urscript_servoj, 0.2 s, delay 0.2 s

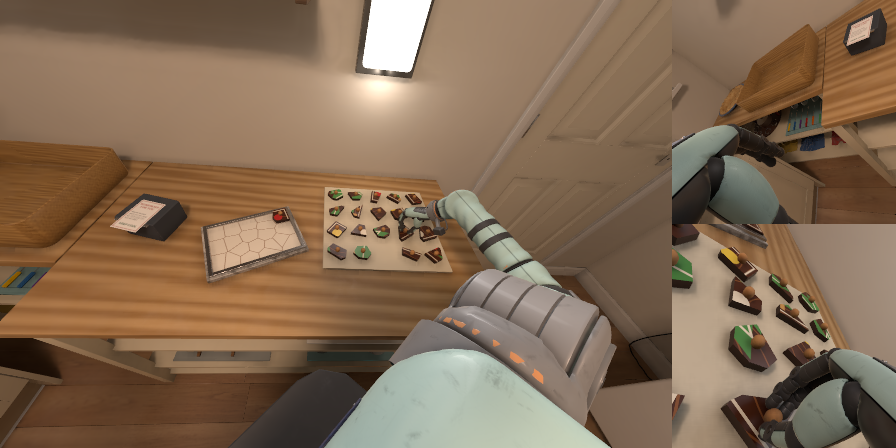R joints -22 51 35 94 97 -71 -13, 300 -602 34, 0 0 -100, 100 6 0, 10, tips 12 28 105, 20 50 105, 6 51 106. L joints -51 93 72 125 111 -76 52, 374 417 302, 0 0 -100, -100 0 0, 81, tips 13 10 103, 18 -89 104, 3 -90 105. Torso joints 234. Base. Head -42 42. Camera 122 -56 579, 46 -50 -73, -67 -74 9
servoj([-0.3786, 0.8817, 0.6177, 1.6356, 1.6889, -1.2448, -0.2240]) # right
rq_move(224) # right
set_thumb([0.012, 0.028, 0.105]) # right
set_index([0.020, 0.050, 0.105]) # right
set_middle([0.006, 0.051, 0.106]) # right
servoj([-0.8893, 1.6265, 1.2573, 2.1752, 1.9302, -1.3299, 0.9002]) # left
rq_move(0) # left
set_thumb([0.013, 0.010, 0.103]) # left
set_index([0.018, -0.089, 0.104]) # left
set_middle([0.003, -0.090, 0.105]) # left
set_torso([0.234])
set_base([0.000, 0.000, 0.0000])
set_head([-0.7373, 0.7266])

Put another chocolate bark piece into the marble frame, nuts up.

servoj([-0.3868, 0.8871, 0.6245, 1.6447, 1.6959, -1.2482, -0.2157]) # right
rq_move(255) # right
set_thumb([0.013, 0.038, 0.101]) # right
set_index([0.019, 0.043, 0.103]) # right
set_middle([0.005, 0.045, 0.103]) # right
set_base([0.000, 0.000, 0.0004])
set_head([-0.7361, 0.7267])
